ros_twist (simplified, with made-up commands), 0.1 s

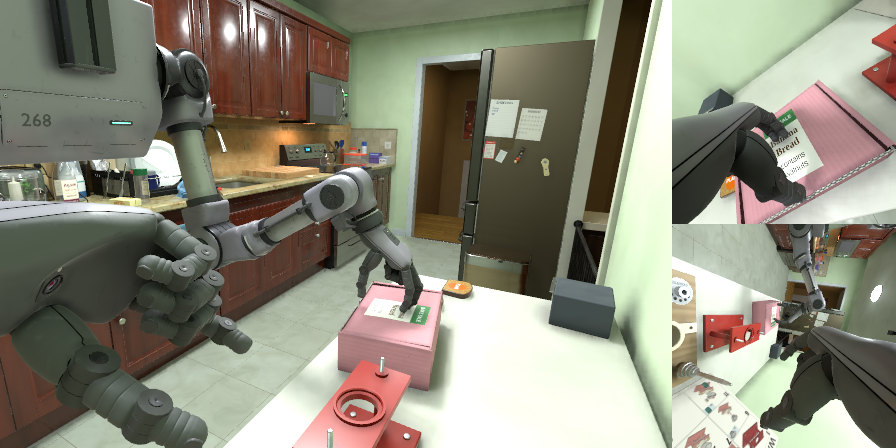R 509 -220 265, 80 29 -53, -34 94 0, 52, tips 15 1 125, 25 91 126, 5 43 74, -11 40 66, -27 38 59. L 478 271 96, -14 -1 -99, -99 -7 14, 72, tips 15 -5 124, 24 -88 125, 5 -94 125, -11 -40 66, -27 -37 59. Base. Camera 651 -371 404, -38 89 -24, 92 40 2

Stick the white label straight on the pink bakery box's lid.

right_twist: {linear: {x: 0.000, y: 0.000, z: 0.000}, angular: {x: 0.00, y: 0.00, z: 0.00}}
right_gripper: {position: 0.052}
right_thumb: {thumb_x: 0.000, thumb_y: 0.000, thumb_z: 0.000}
right_index: {index_x: 0.000, index_y: 0.000, index_z: 0.000}
right_middle: {middle_x: 0.000, middle_y: 0.000, middle_z: 0.000}
right_ring: {ring_x: 0.000, ring_y: 0.000, ring_z: 0.000}
right_little: {little_x: 0.000, little_y: 0.000, little_z: 0.000}
left_twist: {linear: {x: 0.047, y: 0.005, z: 0.029}, angular: {x: -0.01, y: -0.23, z: 0.00}}
left_gripper: {position: 0.065}
left_thumb: {thumb_x: 0.000, thumb_y: -0.025, thumb_z: 0.000}
left_index: {index_x: 0.000, index_y: 0.000, index_z: 0.000}
left_middle: {middle_x: 0.000, middle_y: 0.021, middle_z: 0.002}
left_ring: {ring_x: 0.002, ring_y: -0.001, ring_z: -0.011}
left_little: {little_x: 0.003, little_y: -0.001, little_z: -0.012}
cmd_vel: {linear: {x: 0.000, y: 0.000}, angular: {z: 0.00}}
